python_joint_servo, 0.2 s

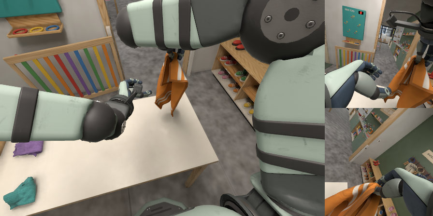R joints 150 -4 36 88 72 -19 24, 561 -179 400, 16 -18 -97, 65 -72 24, 0, tips 14 34 105, 19 44 106, 2 40 104, -11 38 102. L joints 143 8 59 131 50 40 80, 477 -50 354, 41 -78 -47, -89 -45 -1, 40, tips 13 -13 105, 18 -65 105, 3 -66 105, -11 -66 102. Torso joints 747. Base. Head -15 52. Camera 127 -19 693, 59 -16 -79, -26 -97 0
right.servo_j([2.621, -0.070, 0.629, 1.544, 1.263, -0.338, 0.425])
right.gripper.move(0.000)
right.move_thumb(0.014, 0.034, 0.105)
right.move_index(0.019, 0.044, 0.106)
right.move_middle(0.002, 0.040, 0.104)
right.move_ring(-0.011, 0.038, 0.102)
left.servo_j([2.498, 0.145, 1.024, 2.278, 0.865, 0.703, 1.398])
left.gripper.move(0.040)
left.move_thumb(0.013, -0.013, 0.105)
left.move_index(0.018, -0.065, 0.105)
left.move_middle(0.003, -0.066, 0.105)
left.move_ring(-0.011, -0.066, 0.102)
torso.move(0.747)
base.move(0.000, 0.000, 0.000)
head.move(-0.261, 0.907)

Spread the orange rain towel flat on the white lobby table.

right.move_thumb(0.017, 0.066, 0.088)
right.move_index(0.015, 0.023, 0.096)
right.move_middle(0.004, 0.033, 0.101)
left.servo_j([2.489, 0.116, 1.025, 2.251, 0.879, 0.703, 1.423])
left.gripper.move(0.038)
left.move_thumb(0.013, -0.015, 0.105)
left.move_index(0.018, -0.063, 0.105)
left.move_middle(0.003, -0.064, 0.105)
left.move_ring(-0.011, -0.064, 0.102)
